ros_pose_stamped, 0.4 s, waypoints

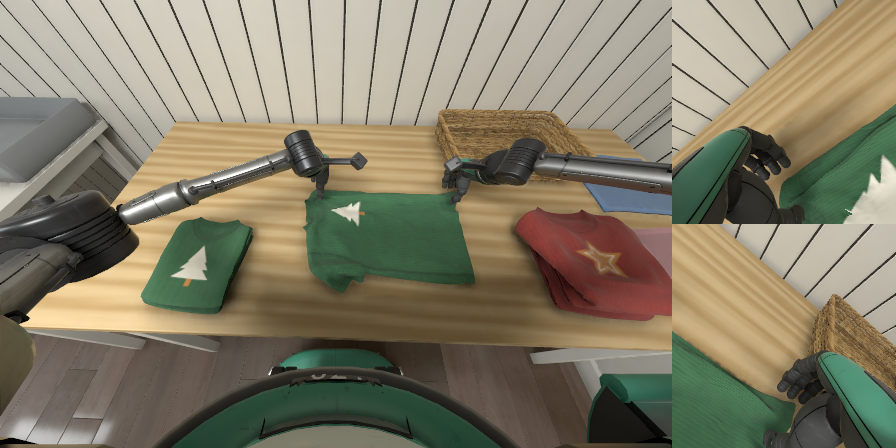R 547 -313 45, 2 0 -100, 100 -5 2, 43, tips 15 18 124, 21 76 125, 4 76 125, -13 77 122, -27 78 109. L 562 38 49, 2 1 -100, -100 6 -1, 43, tips 15 -18 124, 21 -76 125, 4 -76 125, -12 -77 121, -27 -79 109. Base. Head 0 49. Camera 125 0 499, 57 0 -82, 0 -100 0
right_pose: {position: {x: 0.5473, y: -0.3130, z: 0.0453}, orientation: {x: 0.725, y: 0.689, z: 0.007, w: 0.006}}
right_gripper: {position: 0.0434}
right_thumb: {thumb_x: 0.0147, thumb_y: 0.0176, thumb_z: 0.1243}
right_index: {index_x: 0.0212, index_y: 0.0761, index_z: 0.1252}
right_middle: {middle_x: 0.0042, middle_y: 0.0760, middle_z: 0.1251}
right_ring: {ring_x: -0.0127, ring_y: 0.0767, ring_z: 0.1216}
right_little: {little_x: -0.0272, little_y: 0.0784, little_z: 0.1094}
left_pose: {position: {x: 0.5618, y: 0.0383, z: 0.0492}, orientation: {x: -0.686, y: 0.727, z: -0.001, w: 0.009}}
left_gripper: {position: 0.0433}
left_thumb: {thumb_x: 0.0145, thumb_y: -0.0180, thumb_z: 0.1243}
left_index: {index_x: 0.0214, index_y: -0.0762, index_z: 0.1251}
left_middle: {middle_x: 0.0042, middle_y: -0.0763, middle_z: 0.1253}
left_ring: {ring_x: -0.0124, ring_y: -0.0765, ring_z: 0.1215}
left_little: {little_x: -0.0272, little_y: -0.0786, little_z: 0.1091}
base: {forward: 0.0000, left: 0.0000, turn_left: 0.000}
head: {pan: -0.001, tilt: 0.849}

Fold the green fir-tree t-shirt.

right_pose: {position: {x: 0.5423, y: -0.3130, z: 0.0703}, orientation: {x: 0.724, y: 0.690, z: 0.006, w: 0.004}}
right_gripper: {position: 0.0484}
right_thumb: {thumb_x: 0.0147, thumb_y: 0.0156, thumb_z: 0.1243}
right_index: {index_x: 0.0212, index_y: 0.0790, index_z: 0.1252}
right_middle: {middle_x: 0.0042, middle_y: 0.0790, middle_z: 0.1251}
right_ring: {ring_x: -0.0127, ring_y: 0.0787, ring_z: 0.1216}
right_little: {little_x: -0.0272, little_y: 0.0814, little_z: 0.1094}
left_pose: {position: {x: 0.5568, y: 0.0383, z: 0.0742}, orientation: {x: -0.686, y: 0.728, z: -0.004, w: 0.008}}
left_gripper: {position: 0.0481}
left_thumb: {thumb_x: 0.0155, thumb_y: -0.0152, thumb_z: 0.1243}
left_index: {index_x: 0.0214, index_y: -0.0789, index_z: 0.1251}
left_middle: {middle_x: 0.0042, middle_y: -0.0791, middle_z: 0.1253}
left_ring: {ring_x: -0.0124, ring_y: -0.0794, ring_z: 0.1215}
left_little: {little_x: -0.0272, little_y: -0.0806, little_z: 0.1091}
base: {forward: -0.0001, left: 0.0000, turn_left: 0.000}
head: {pan: -0.001, tilt: 0.848}
